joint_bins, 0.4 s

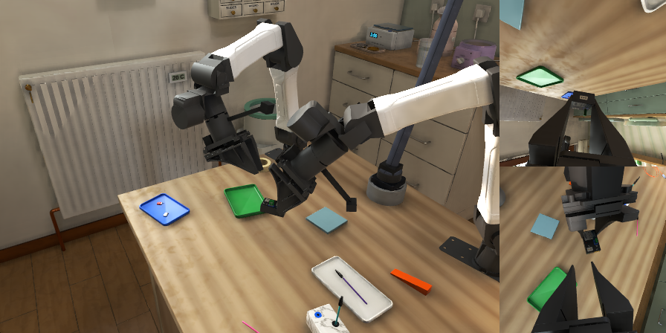R joints 7 12 92 74 56 65, 357 -137 168, -4 56 -83, 86 44 26, 29. L joints 50 12 102 24 87 -12, 355 -46 108, 40 -54 -74, 87 49 11, 34. Camera 856 426 617, -56 -66 -51, -76 65 0

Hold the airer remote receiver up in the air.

146 138 116 124 113 173 99 121 108 152 113 107 92 82
